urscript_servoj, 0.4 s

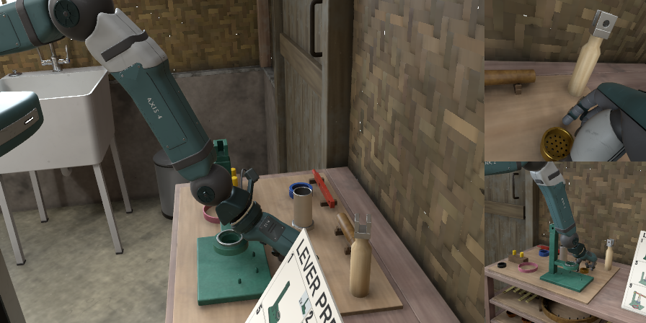R joints 3 70 86 -18 37, 721 -3 26, 21 35 -91, 85 -52 0, 39, tips 15 10 125, 16 84 126, 6 44 74. Torso joints 750. Base. Camera 761 -727 584, -16 89 -42, 99 15 -7
servoj([0.0531, 1.2149, 1.4940, -0.3198, 0.6401])
rq_move(151)
set_thumb([0.015, 0.010, 0.125])
set_index([0.016, 0.084, 0.126])
set_middle([0.006, 0.044, 0.074])
set_torso([0.750])
set_base([0.000, 0.000, 0.0000])

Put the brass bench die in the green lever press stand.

rq_move(181)
set_thumb([0.015, 0.017, 0.125])
set_index([0.015, 0.075, 0.126])
set_base([0.000, 0.000, -0.0001])
